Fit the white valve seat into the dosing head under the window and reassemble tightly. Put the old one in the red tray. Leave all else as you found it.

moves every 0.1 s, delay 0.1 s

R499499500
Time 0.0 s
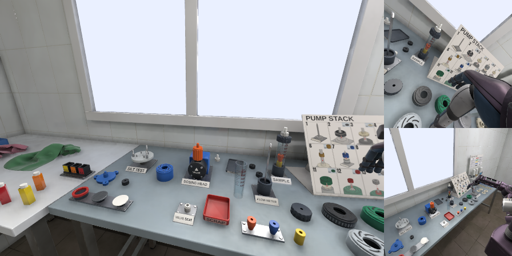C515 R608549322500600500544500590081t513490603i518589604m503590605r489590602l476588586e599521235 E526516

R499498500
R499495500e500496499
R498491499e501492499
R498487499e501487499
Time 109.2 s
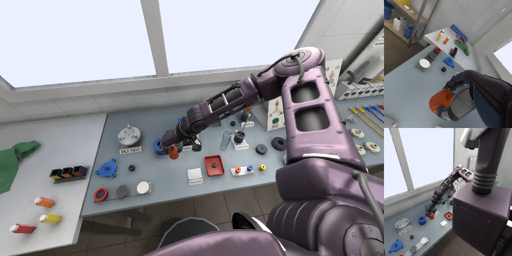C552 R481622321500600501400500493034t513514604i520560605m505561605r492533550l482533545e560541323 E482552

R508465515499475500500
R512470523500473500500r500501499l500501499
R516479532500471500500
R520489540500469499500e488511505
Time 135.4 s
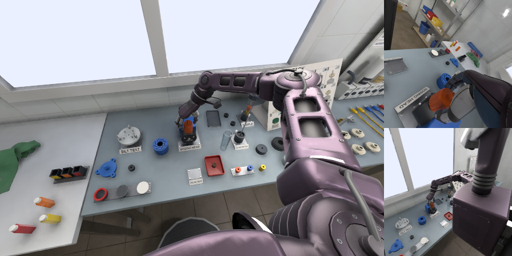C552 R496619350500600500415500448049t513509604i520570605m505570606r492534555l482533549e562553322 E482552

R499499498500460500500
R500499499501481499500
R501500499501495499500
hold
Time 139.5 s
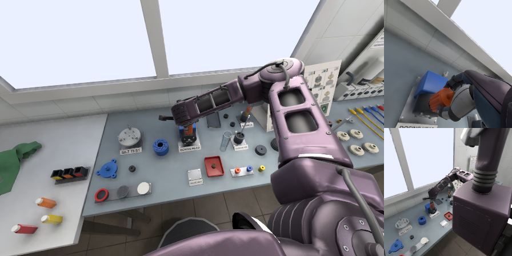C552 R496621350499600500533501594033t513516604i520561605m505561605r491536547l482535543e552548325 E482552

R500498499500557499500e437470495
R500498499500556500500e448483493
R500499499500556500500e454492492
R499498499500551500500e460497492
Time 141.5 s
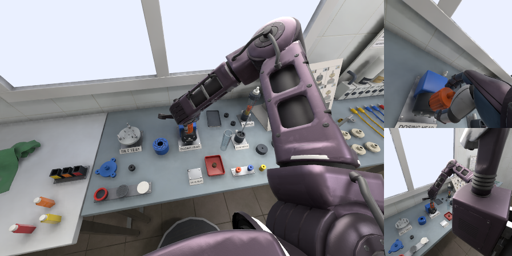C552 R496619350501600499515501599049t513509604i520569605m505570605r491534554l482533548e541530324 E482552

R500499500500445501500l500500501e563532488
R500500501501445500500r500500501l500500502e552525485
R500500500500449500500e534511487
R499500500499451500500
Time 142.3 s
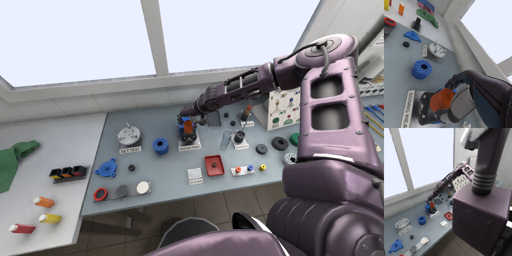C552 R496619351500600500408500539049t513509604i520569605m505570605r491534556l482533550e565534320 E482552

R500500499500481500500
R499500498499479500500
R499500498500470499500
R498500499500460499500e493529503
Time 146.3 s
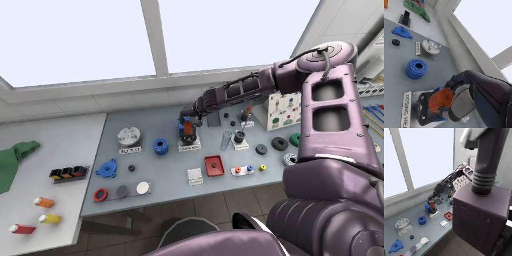C552 R496619350500600500419500558032t511516604i521561605m505560605r492536547l482535543e567538319 E482552

R499499498500518500500t507534487
R500499498500533500500
R500499498500545500500
R499499498501539500500
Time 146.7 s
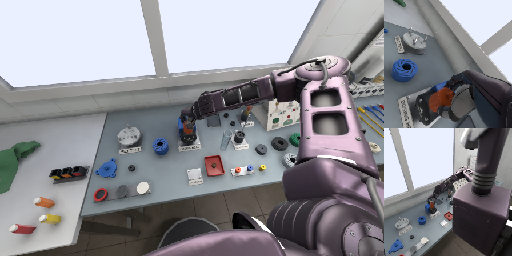C552 R496619350500600500444500583032t512516604i521561605m505560605r492536547l482535543e569544319 E482552

R499499498501526500500e488506506
R499498498500518500500
R499499498500517500500
R499499498500517500500
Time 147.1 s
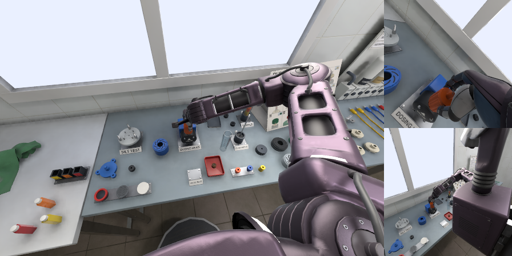C552 R496620350500600500477500597032t512516604i521561605m505560605r492536547l482535543e564549321 E482552

R499498498500517499500
R499499498500517499500
R498499498500517499500t507534487i496481494
R499498498500517500500
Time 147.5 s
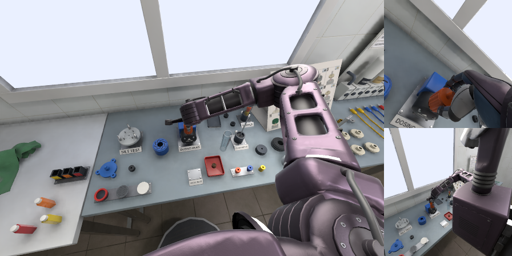C552 R496620350500600501500499600032t511516604i521561605m505560605r492536547l482535543e560551323 E482552

R499499499500517500500
R499499498500517500500
R499498498500516499500t510534487
R499498498500512499500e476472503
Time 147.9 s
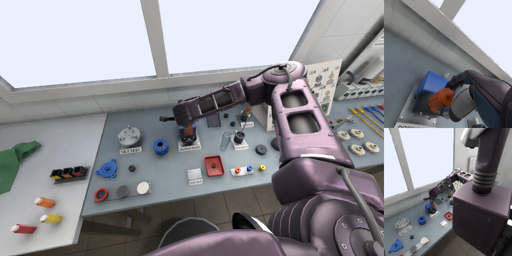C552 R496620350499600501522499598032t509516604i519561605m505561605r492536547l482535543e554550324 E482552

R499498498500509499500
R499499498500499500500e506507500
Rt513534487m499481492
R500499498500498500500
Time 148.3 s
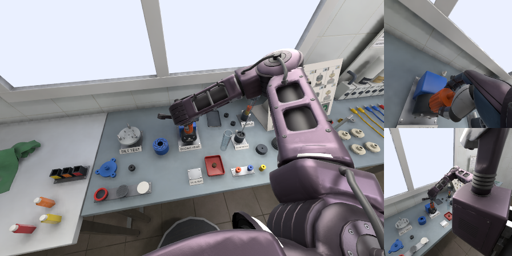C552 R496621350500600501526499596032t510516604i519561605m505561605r492536547l482535543e550545325 E482552

hold
hold
R499499498499504500500e495496500
R499499498499507499500e491491501
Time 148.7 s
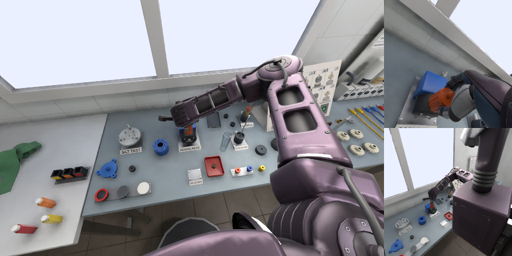C552 R496621350500600501526499597032t511516604i519561605m505560605r492536547l482535543e551547325 E482552

R499498498499509499500e488490501
R499499498499509499500e488491501
R499499498500509500500e489492501
R499498498500509500500
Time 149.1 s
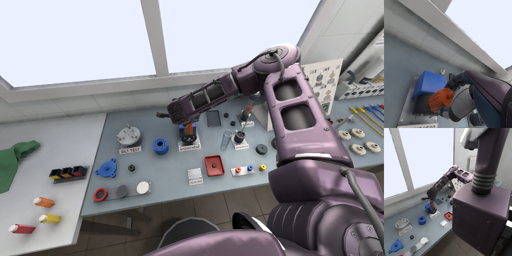C552 R496619350500600500535500594032t510516604i519561605m505560605r492536547l482535543e547542325 E482552

R499498498500510499500e489494501
R499499498500510499500e488492500
R499498498500508500500t513534486
R499498498500505500500
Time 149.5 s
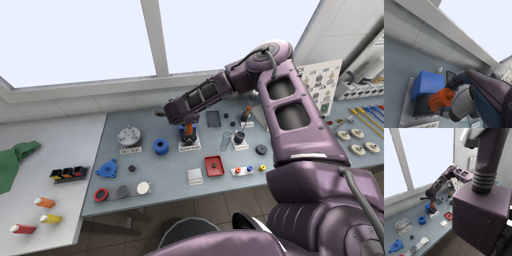C552 R496620350500600501545499589032t509516604i519561605m505561605r492536547l482535543e543540326 E482552

R499498498499504500500
R499498498500504499500t514535486e495496500
R499499498500504499500
R499498498500505500500
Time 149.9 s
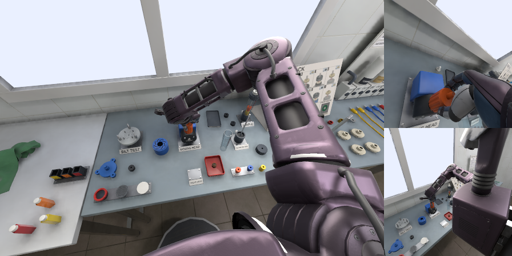C552 R496620350500600500549499587032t510516604i519561605m505561605r492536547l482535543e541538325 E482552

hold
R499499498500504500500e496497500
R499499498500504499500t515535486m499482493
R499499498500500500500
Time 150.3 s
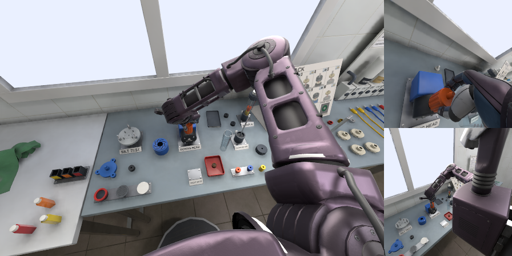C552 R496620350500600500551500586032t510516604i520561605m505561605r492536547l482535543e540539325 E482552

hold
hold
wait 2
R498499499
R498499499500504500500
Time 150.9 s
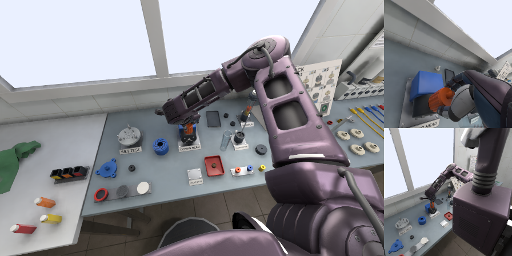C552 R496620350500600500550500587031t511516604i520561605m503559605r492536547l482535543e540538326 E482552

R497499499500506500500t514535486i498480494m501484494e493499500
R497499499500507500500e489494499
R497499499500507500500
R497499499500508500500e490495499
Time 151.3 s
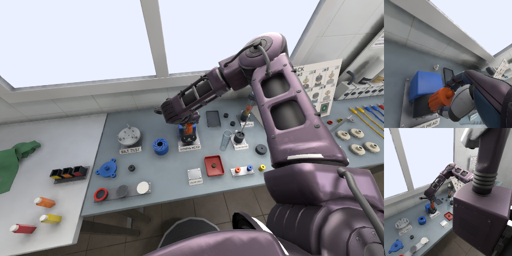C552 R496620350500600501555500584031t511516604i521561605m504559605r492536547l482535543e538537326 E482552

R497499499499508500500
hold
hold
R498499499500502500500
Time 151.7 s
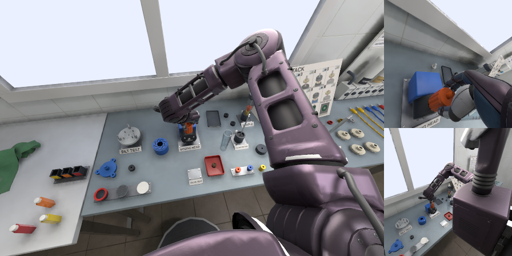C552 R496620350500600500560500580031t510517604i521561605m504560605r492536547l482535543e535535325 E482552

hold
Rt516535485i496480493
R498499499500503500500e497498500
R498499499500505500500e492495499
R497499499500507500500e492496499
R497499499500508500500e492497499
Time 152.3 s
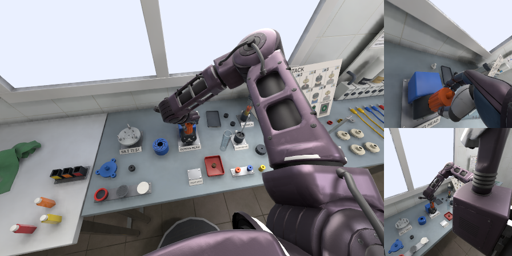C552 R496620350500600500561500579031t510517604i521561605m504560605r492536547l482535543e534535325 E482552

R498499499500507500500
hold
hold
R499500499500500500500
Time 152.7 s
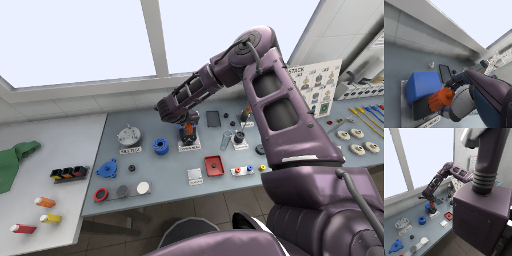C552 R496620350500600501566499575031t509517604i521561605m504560605r492536547l482535543e532534325 E482552

hold
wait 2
Rt513531489i496481494m500485494
Rt507513497i498492498m500494498
Rt500499500i500501500m500501500
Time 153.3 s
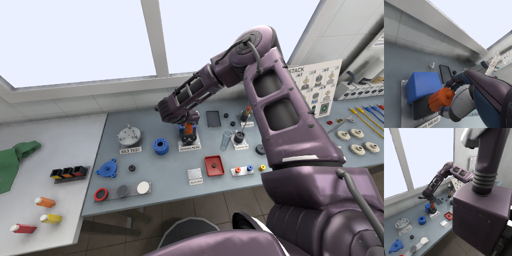C552 R496620350500600501565499576031t509517604i521561605m504560605r492536547l482535543e533534325 E482552

Rt501497500i501503500m500503500
Rt502496500i500505500m500504500
Rt503487500i500514500m500513500r500500502l500499503
Rt503483500i499517500m501517499r500499503
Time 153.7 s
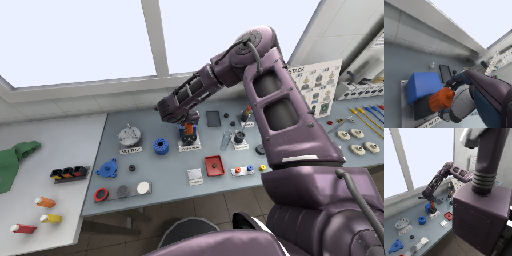C552 R496620350500600501566499575038t509513604i521564605m504563606r492536547l482535543e533534325 E482552

Rt503488500i499510500m501512499r500498506l500499505
Rt502496500
Rm501501500r500500503
Rr500500502l500500501
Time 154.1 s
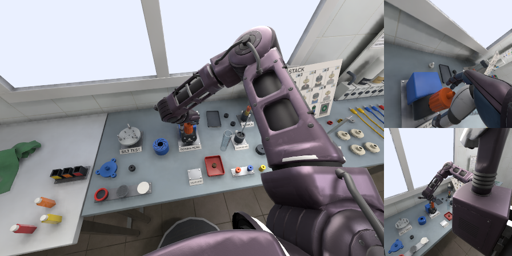C552 R497620350500600500566500575067t512499604i520579605m505578605r492534553l482534548e533534325 E482552

Rl500500501
Rr500500502l501499502
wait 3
R499498499
R499486499500502500500e497487497
R498472498e495469492
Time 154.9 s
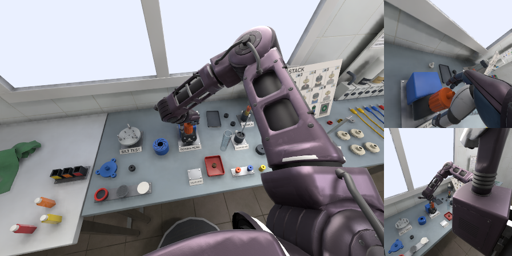C552 R497620350500600500566500575067t512500604i520578605m505579605r492534556l482533550e532532325 E482552

R499461496500496500500e497457487
R501459493500489500500e508457485
R504464486500486500500
R508471479499485500500
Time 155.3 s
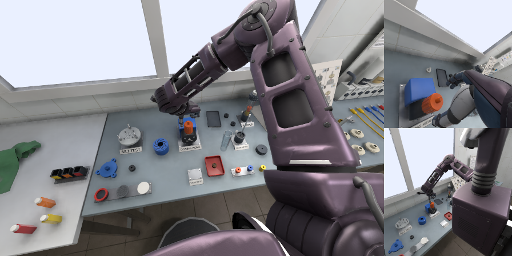C552 R497607349500600501562500579067t512500604i520578605m505579605r492534556l482533550e533519320 E482552

R511477470499484499500
R514482463500483499500
R513487462500484500500
R512490466500487500500e519487489
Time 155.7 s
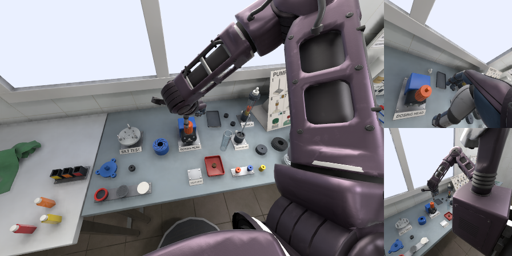C552 R501597338500600500542500591067t512500604i520578605m505579605r492534556l482533550e543510315 E482552

R508494478500492500500
hold
R499500498
hold
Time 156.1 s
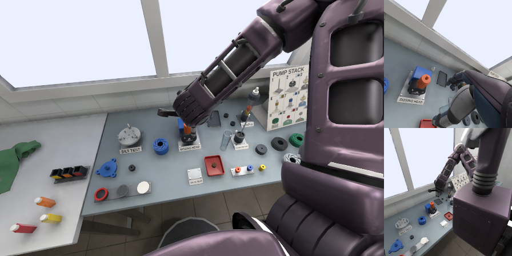C552 R505594329500600501530499595067t512500604i520578605m505579605r492534556l482533550e548506313 E482552

hold
hold
hold
hold
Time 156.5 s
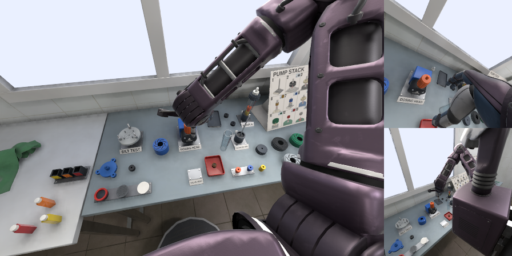C552 R504594329500600500531500595067t512500604i520578605m505579605r492534556l482533550e548506313 E482552

hold
hold
hold
hold
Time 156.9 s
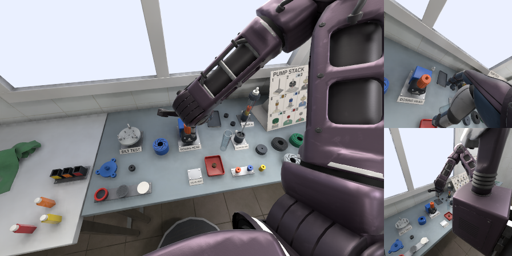C552 R504594329500600500531500595067t512500604i520578605m505579605r492534556l482533550e548506313 E482552

hold
hold
hold
hold
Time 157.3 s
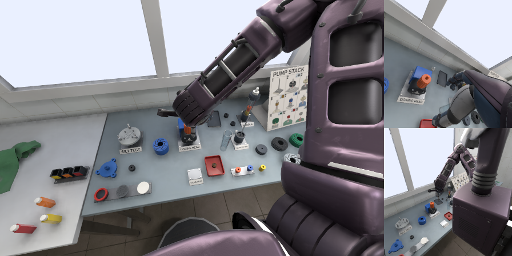C552 R504594329500600500531500595067t512500604i520578605m505579605r492534556l482533550e548506313 E482552

done
